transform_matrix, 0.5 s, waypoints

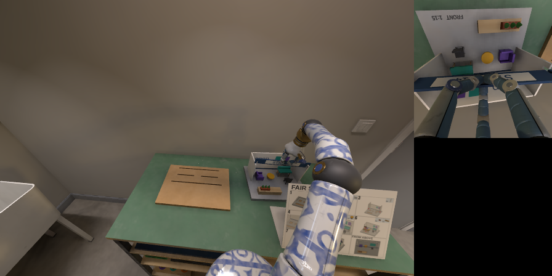R 632 -227 1052, 11 13 -99, 48 86 17, 4, tips 0 -8 146, 8 4 148, -11 7 149. Base. Camera 28 159 1622, 81 8 -58, 10 -100 0
matrix: -0.869 0.483 0.108 0.632 0.494 0.859 0.130 -0.227 -0.030 0.167 -0.986 1.052; gripper: 0.004; thumb: 0.000 -0.008 0.146; index: 0.008 0.004 0.148; middle: -0.011 0.007 0.149
base: 0.000 0.000 0.000

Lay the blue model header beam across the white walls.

matrix: -0.869 0.483 0.108 0.633 0.494 0.859 0.130 -0.221 -0.030 0.166 -0.986 1.053; gripper: 0.000; thumb: 0.000 -0.004 0.144; index: 0.002 0.006 0.145; middle: 0.003 -0.002 0.141
